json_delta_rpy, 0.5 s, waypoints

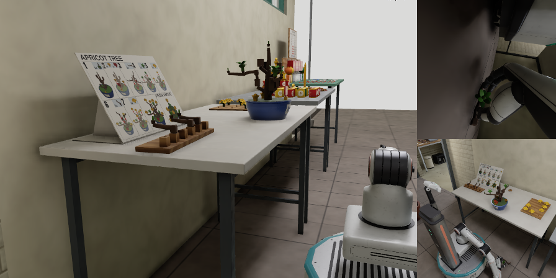R 302 -433 34, 84 -22 -50, 29 95 7, 61, tips 21 26 177, 34 108 178, 9 108 178, -14 57 94, -30 56 84. Base. Camera 152 1264 945, 39 -90 -19, -92 -40 -2

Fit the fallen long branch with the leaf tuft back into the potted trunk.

{"arm": {"position": {"x": 0.0, "y": -0.3, "z": -3.2}, "rotation": {"roll": 0.1, "pitch": 0.5, "yaw": 0.0}, "grip": 0.44, "thumb": {"thumb_x": 0.3, "thumb_y": 0.4, "thumb_z": 0.1}, "index": {"index_x": 0.0, "index_y": -1.0, "index_z": -0.5}, "middle": {"middle_x": 0.0, "middle_y": -0.7, "middle_z": -0.4}, "ring": {"ring_x": -0.5, "ring_y": 0.0, "ring_z": -0.1}, "little": {"little_x": 0.4, "little_y": 0.0, "little_z": 0.0}}, "base": {"forward": 0.0, "left": -0.1, "turn_left": 0.0}}
